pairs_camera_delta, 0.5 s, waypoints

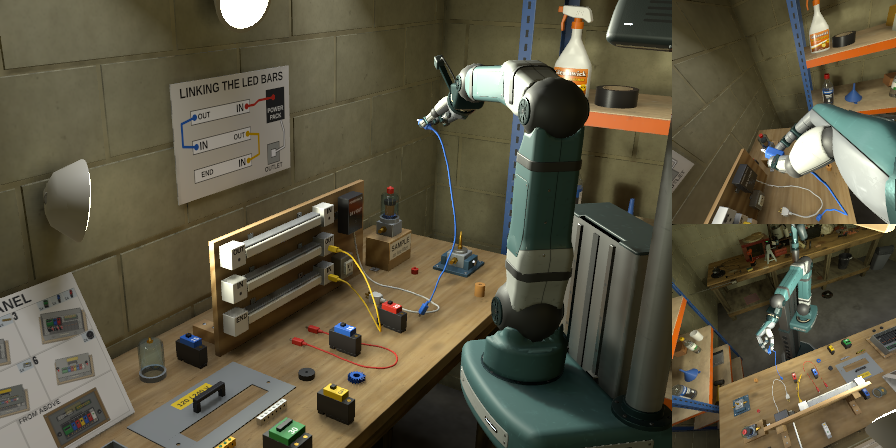R 212 -230 1640, -66 36 66, 67 -11 73, 3, tips 16 33 125, 16 57 126, 7 45 62. Base. Camera 822, 0 -94 -33

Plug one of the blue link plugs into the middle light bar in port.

position x=-1 y=-8 z=-2 rotation rx=+0.2 ry=+0.0 rz=+0.0 grip=-3 thumb thumb_x=+1 thumb_y=+9 thumb_z=-2 index index_x=+1 index_y=-9 index_z=-3 middle middle_x=+0 middle_y=+0 middle_z=+0 | base forward=+0 left=+0 turn_left=+0.0
